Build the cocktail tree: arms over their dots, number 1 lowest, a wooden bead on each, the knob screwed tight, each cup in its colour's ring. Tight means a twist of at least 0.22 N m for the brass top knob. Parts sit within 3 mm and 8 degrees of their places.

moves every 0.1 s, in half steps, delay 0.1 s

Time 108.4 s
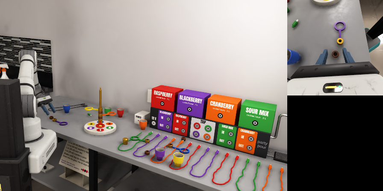C515 R342654676560575471458500409046e331549626

R503536501
R500526500
R500516500
R498508501
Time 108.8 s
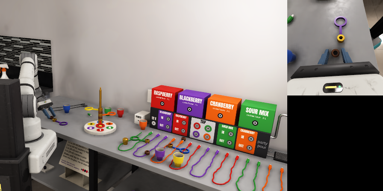C515 R343661676560574471457499409041e330554628

hold
hold
R501500497500500500460
hold
hold
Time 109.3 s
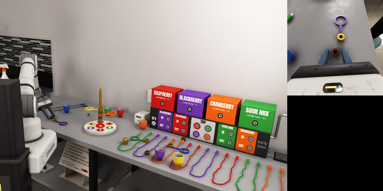C515 R342662676560574471458500409041e330555628

hold
hold
hold
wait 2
R500486500
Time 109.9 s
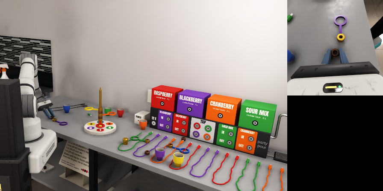C515 R342662676560574471458500409026e330555628

R506470498
R523446494
R546430486
R572416477
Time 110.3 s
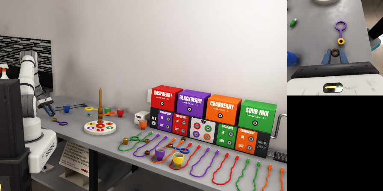C515 R345655675560575471458500409026e332550627

R593412470
R607414467
R613418465
R613420465
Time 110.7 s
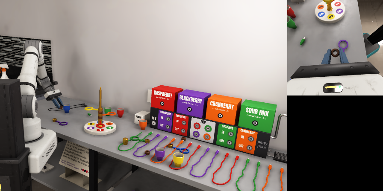C515 R364637670560575472458500409026e343534619

R613418465
R611416466
R609416467
R606414465
